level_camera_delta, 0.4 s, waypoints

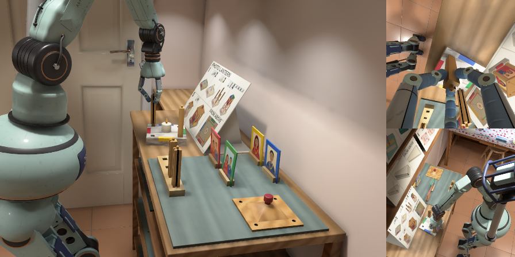R -132 388 1330, 4 100 0, 100 -4 8, 18, tips 0 -15 145, 15 8 146, -16 9 146. Base. Camera 533, 2 35 94, 100 -6 0

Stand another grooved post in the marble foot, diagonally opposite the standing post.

R500512499500500500485t500502499i486498494m514497494
